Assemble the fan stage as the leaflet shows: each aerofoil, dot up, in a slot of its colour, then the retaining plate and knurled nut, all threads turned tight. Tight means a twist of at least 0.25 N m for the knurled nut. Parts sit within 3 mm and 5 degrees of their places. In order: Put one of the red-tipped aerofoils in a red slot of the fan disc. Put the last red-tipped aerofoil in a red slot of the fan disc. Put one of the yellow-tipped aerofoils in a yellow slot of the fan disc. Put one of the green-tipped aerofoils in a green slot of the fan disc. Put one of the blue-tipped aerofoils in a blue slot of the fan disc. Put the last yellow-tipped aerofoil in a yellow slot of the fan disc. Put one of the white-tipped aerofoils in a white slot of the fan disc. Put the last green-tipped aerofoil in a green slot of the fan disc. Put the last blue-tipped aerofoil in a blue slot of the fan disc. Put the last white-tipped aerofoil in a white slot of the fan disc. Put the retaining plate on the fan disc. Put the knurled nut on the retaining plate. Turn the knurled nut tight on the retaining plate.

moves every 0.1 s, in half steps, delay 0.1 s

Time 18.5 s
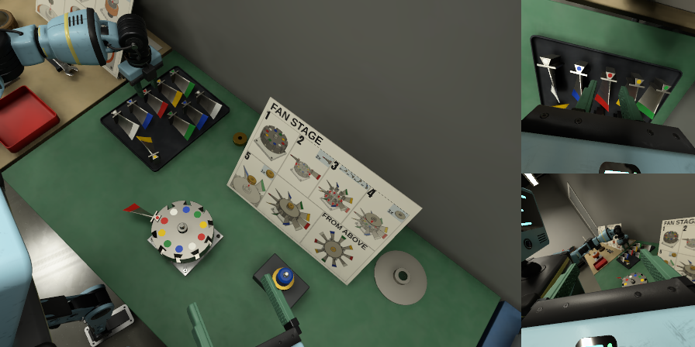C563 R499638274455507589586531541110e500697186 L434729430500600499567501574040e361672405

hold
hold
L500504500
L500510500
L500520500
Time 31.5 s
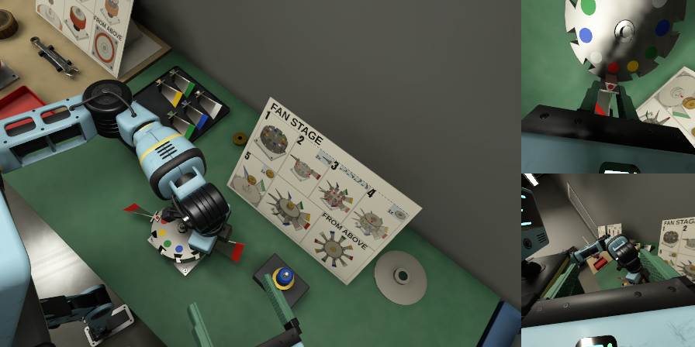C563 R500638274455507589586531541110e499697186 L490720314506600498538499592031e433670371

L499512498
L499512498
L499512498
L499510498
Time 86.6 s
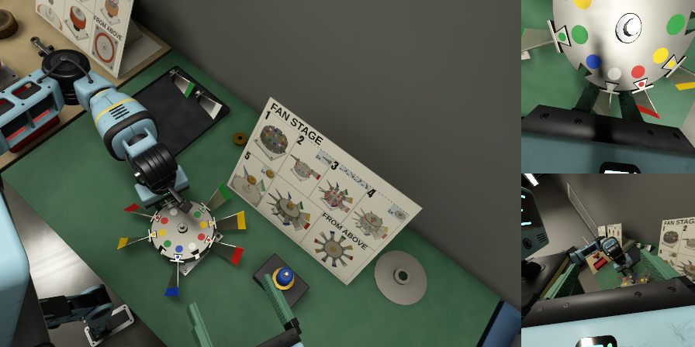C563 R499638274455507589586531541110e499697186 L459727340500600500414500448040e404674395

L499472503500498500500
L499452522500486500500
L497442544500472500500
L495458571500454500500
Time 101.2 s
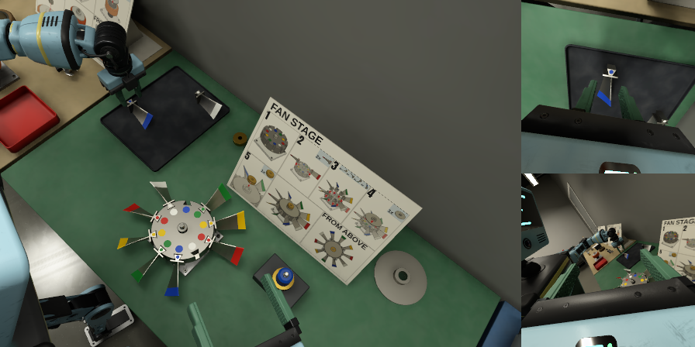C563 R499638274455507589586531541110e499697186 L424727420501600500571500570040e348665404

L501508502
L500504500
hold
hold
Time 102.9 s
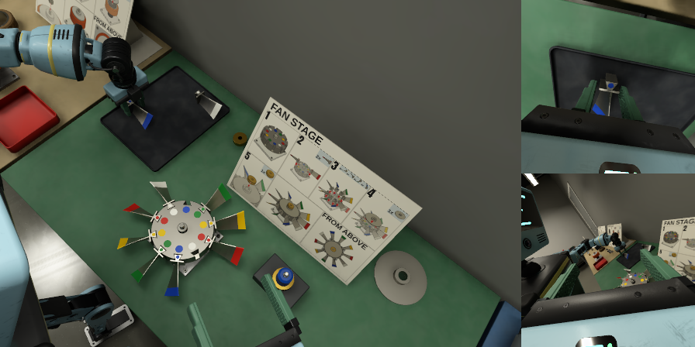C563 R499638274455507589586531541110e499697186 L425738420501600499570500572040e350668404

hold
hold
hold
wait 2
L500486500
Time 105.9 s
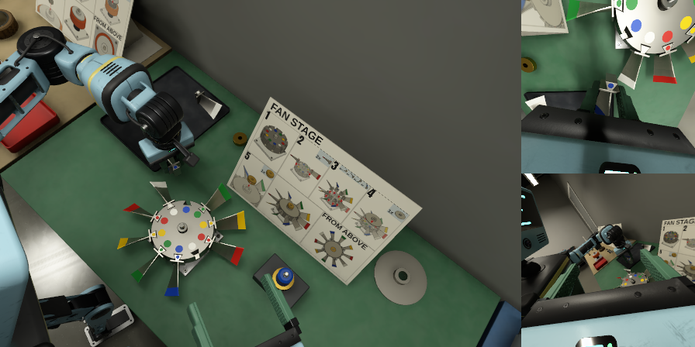C563 R499638274455507589586531541110e499697186 L464711355500600500408500460031e402664397

L540516437499568498500e560506467
L526524455498548501500
L514520477500530500500
L505514492499514498500
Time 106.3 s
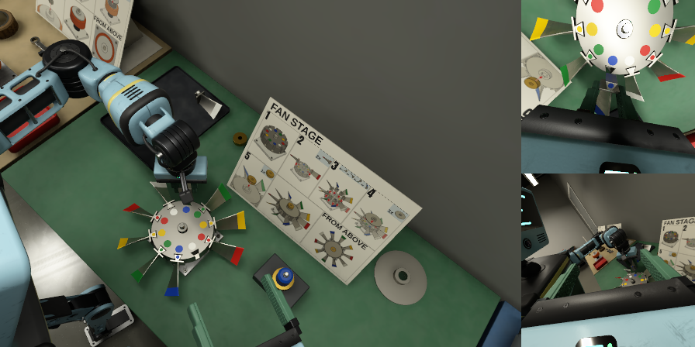C563 R500638274455507589586531541110e499697186 L472714344499600500400499504031e411666392

L502508499
L500502500500502500500
hold
L500500500
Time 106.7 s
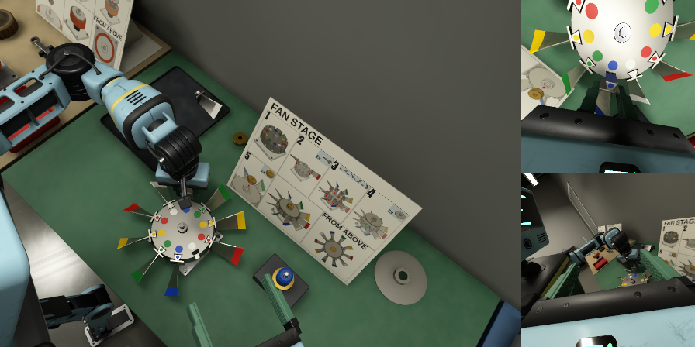C563 R499638274455507589586531541110e499697186 L472716343500600499400500508031e411666392

hold
hold
L500504500
L500508500503500501500
L500508500
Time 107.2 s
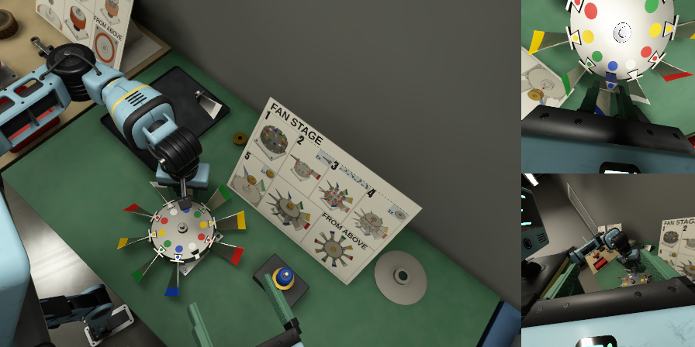C563 R499638274455507589586531541110e499697186 L472717343500600500400500508031e412667392

L500504500
L500504500
L500508500
L500510500
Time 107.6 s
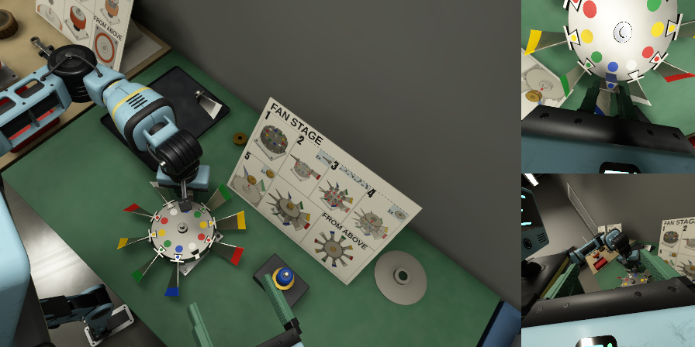C563 R499638274455507589586531541110e499697186 L472718343500600501400500508031e412667392

L500512500
L500510500
L500510500
L500510500
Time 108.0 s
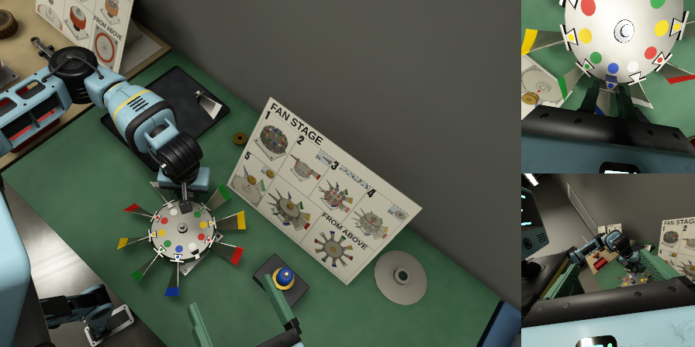C563 R499638274455507589586531541110e499697186 L472721343500600501400500508031e412669392

L500512500
L500512500
L500510500
L500510500
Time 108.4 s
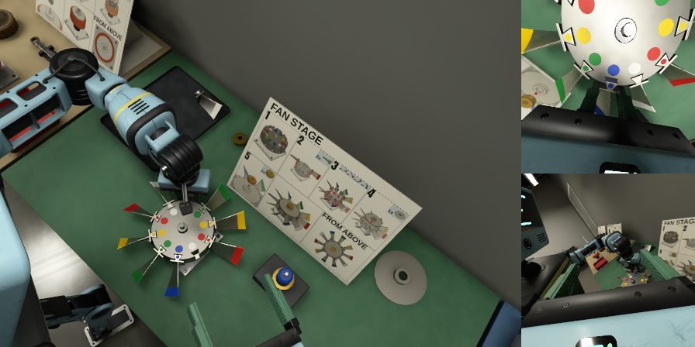C563 R499638274455507589586531541110e499697186 L472723343500600501400500508031e412670391

L500512500
L500512500
L500510500
L500510500
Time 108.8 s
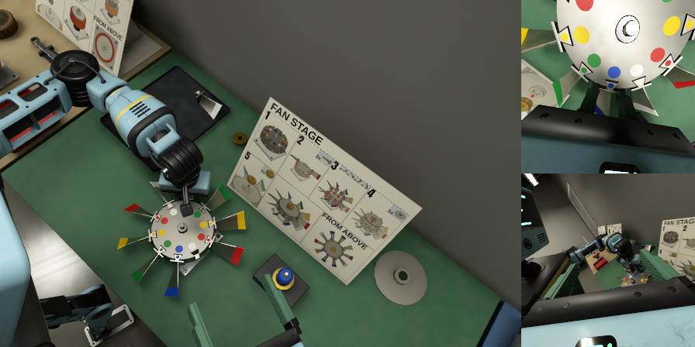C563 R499638274455507589586531541110e499697186 L472726343500600501400500508031e411671391

L500508500
hold
hold
L500502500500500500510
L500502500500500500509
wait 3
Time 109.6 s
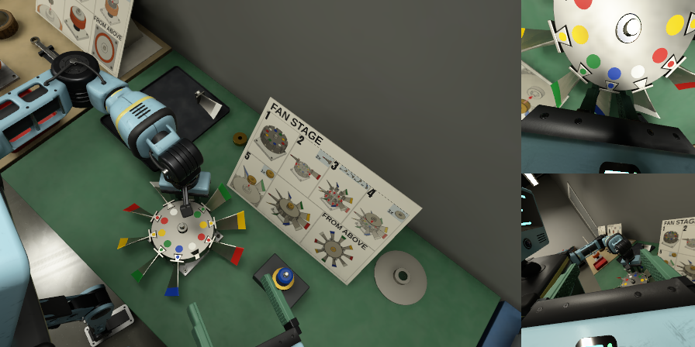C563 R499638274455507589586531541110e499697186 L472726343500600500400500508031e411672391

hold
hold
hold
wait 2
L500488500
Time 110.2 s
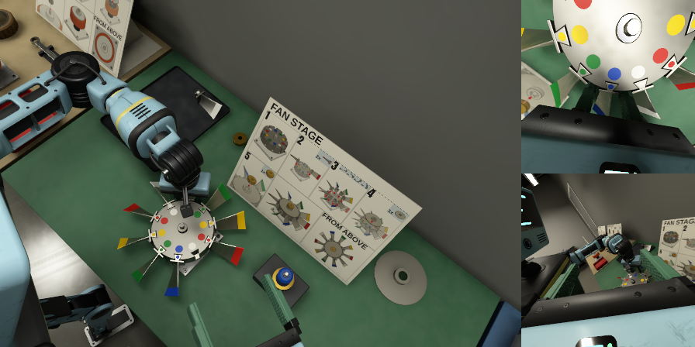C563 R499638274455507589586531541110e499697186 L472727343500600501400500508040e411672391

L499472503
L501450521500496500500
L501442542500490500500
L500458571500484500500
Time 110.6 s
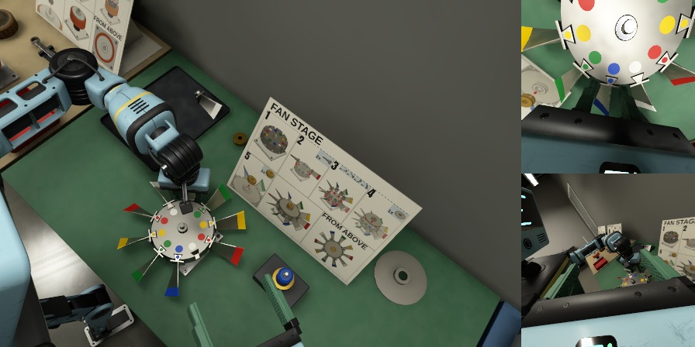C563 R499638274455507589586531541110e499697186 L472719346500600501400500506040e409667393

L499484593500478500500
L501498603500474500500
L501502603500472500500
L500502602500470500500
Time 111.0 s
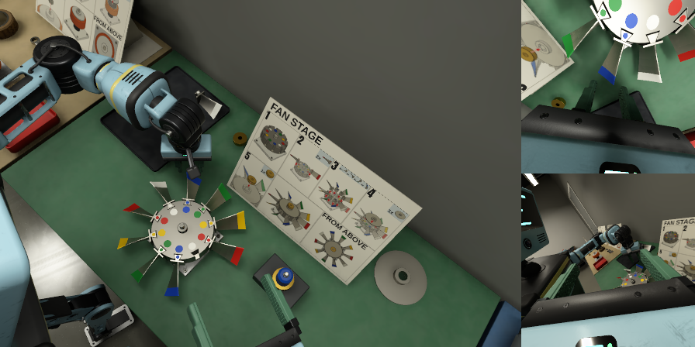C563 R499638274455507589586531541110e499697186 L473715366500600500401500489040e401666398

L500500602500468500500
L500500602501466502500
L500500602503466501500
L501500603502466499500e490490504
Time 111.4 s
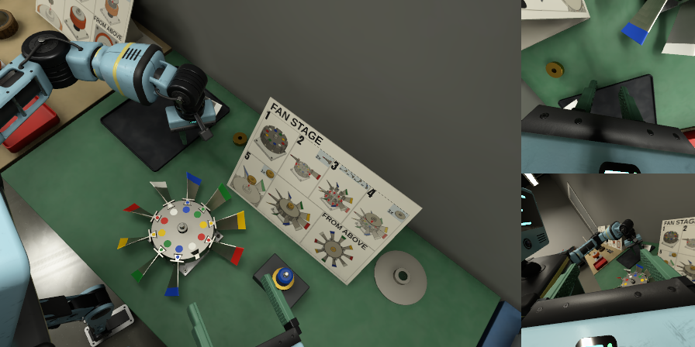C563 R499638274455507589586531541110e499697186 L473716388499600500406499466040e397666400

L503500602502466499500
L502502600502468499500
L501506599502470499500
L501514599502470499500
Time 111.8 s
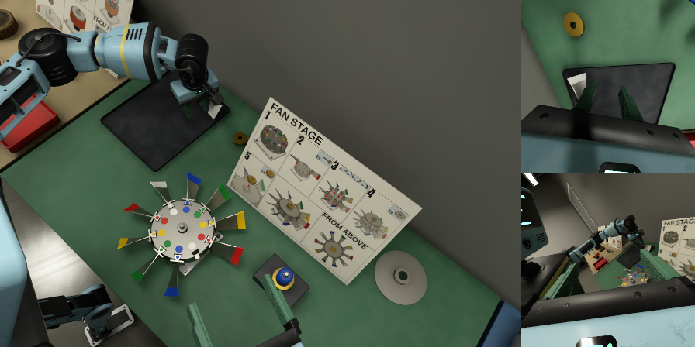C563 R499638274455507589586531541110e499697186 L474716410500600500417500444040e397664399

L501526596500472500500
L502542582500478500500
L501548561503484501500
L501544535503490501500
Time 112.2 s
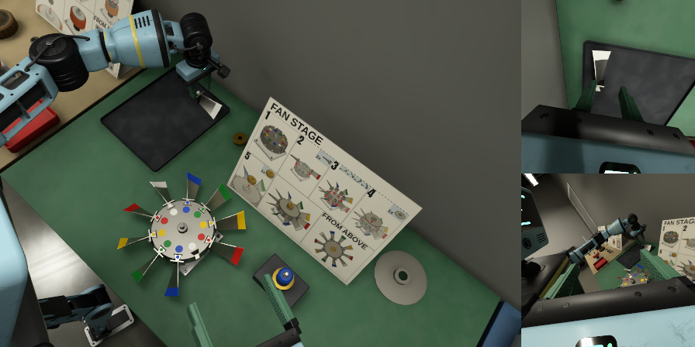C563 R499638274455507589586531541110e499697186 L474722429500600499430499429040e405667396

L501532516502494499500
L502520506
hold
L502502499
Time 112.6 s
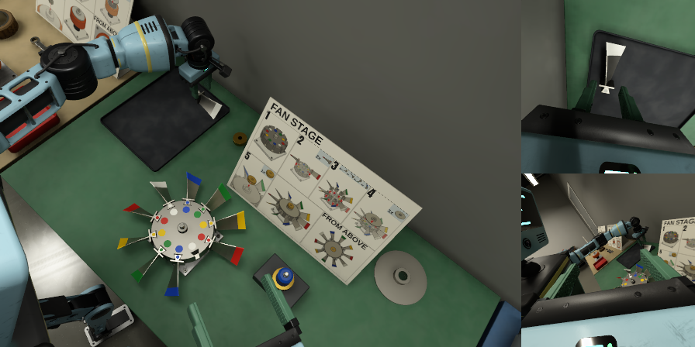C563 R499638274455507589586531541110e499697186 L474728432500600499433500426040e407669394

hold
hold
hold
L500504500
L500510500
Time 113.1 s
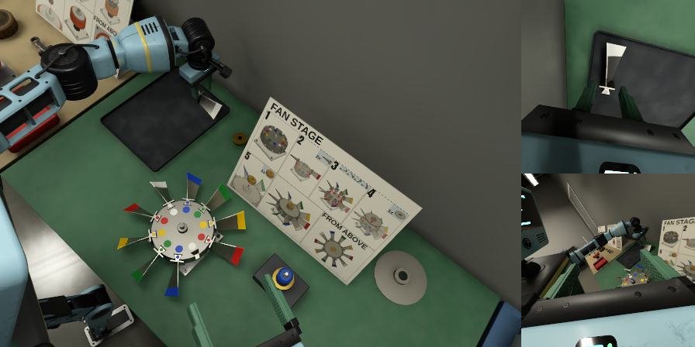C563 R499638274455507589586531541110e499697186 L474729432500600500432500426040e407669394

L500520500
L500528500
L500534500
L500532500
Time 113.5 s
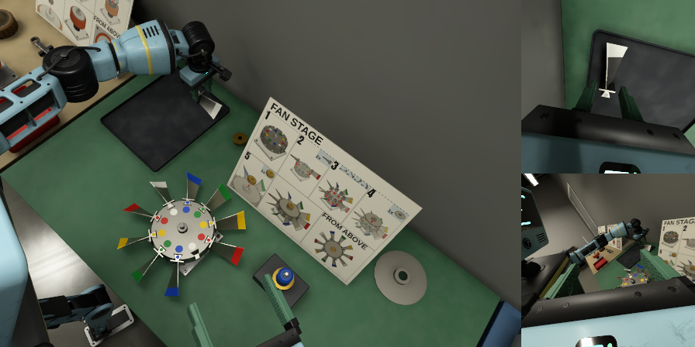C563 R499638274455507589586531541110e499697186 L474733432500600500432500426040e408672393

L500522500
L500512500
hold
hold
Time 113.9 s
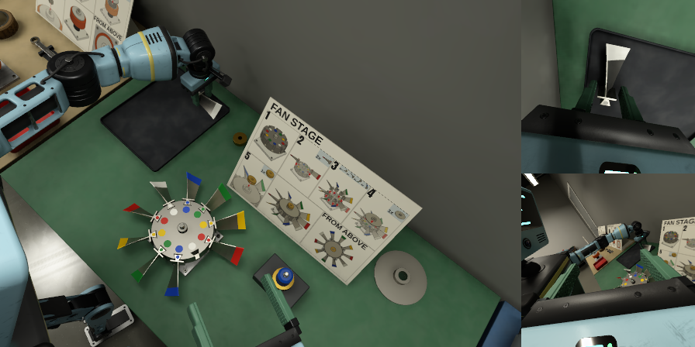C563 R499638274455507589586531541110e499697186 L474737432500600500432500426040e408673393

L500500500500498500460
hold
hold
hold
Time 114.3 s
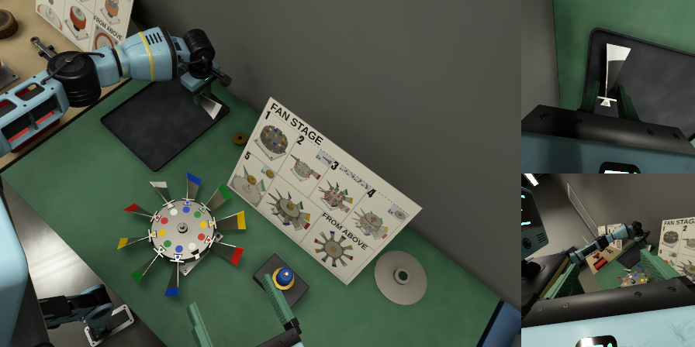C563 R499638274455507589586531541110e499697186 L474737432500600500433500426031e408673393

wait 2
L500486500
L500468500
L501436497
L500414488500502500500
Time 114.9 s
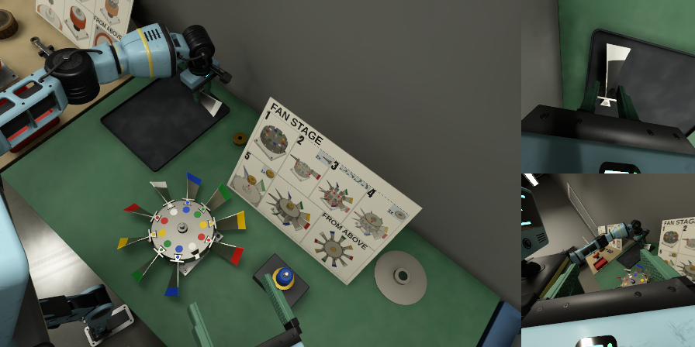C563 R500638274455507589586531541110e499697186 L474731432500600500433500426031e407670394

L503408467500504500500
L504420443500504500500
L506434423498504501500
L506450409498506501500
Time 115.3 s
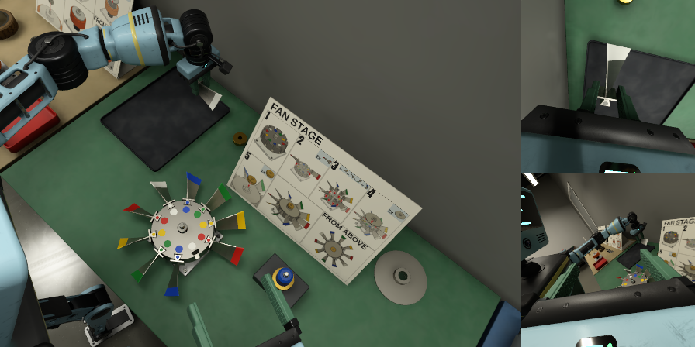C563 R499638274455507589586531541110e499697186 L475713421500600501431500428031e401663398

L508464400498506501500
L509476398498506501500
L509486395498506501500
L508494393500506500500e506496498
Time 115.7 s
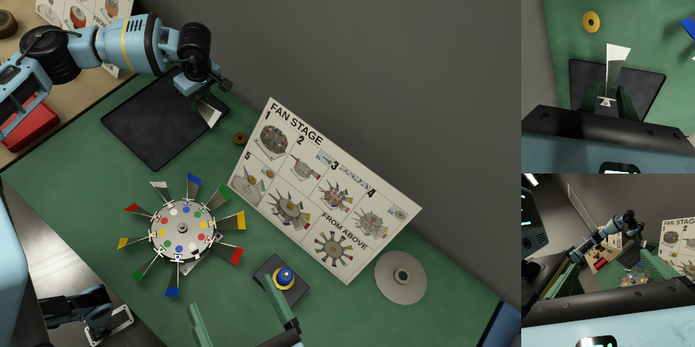C563 R499638274455507589586531541110e499697186 L476707400500600501428500431031e399662399

L508498393500508500500e511496495
L507498394497508499500
L509498395497508499500
L508502396498508501500
